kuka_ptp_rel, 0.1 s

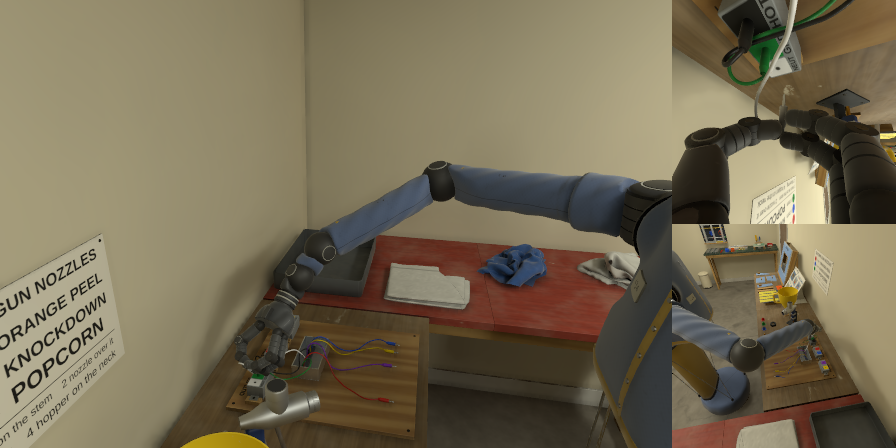R joints 85 40 -105 87 -24 14 -14, 942 -49 107, 28 71 -64, -92 38 3, 0, tips 0 -14 158, 15 10 160, -15 6 159. Torso joints 793. Base. Camera 511 790 842, 23 -91 -36, -97 -25 1

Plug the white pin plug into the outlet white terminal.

PTP_REL {A1 -0.52, A2 -0.21, A3 0.06, A4 -0.61, A5 0.63, A6 0.39, A7 -0.64}
GRIP(0.3)
SET_thumb({thumb_x 0.0, thumb_y 1.1, thumb_z -0.3})
SET_middle({middle_x 0.0, middle_y -1.4, middle_z -0.1})
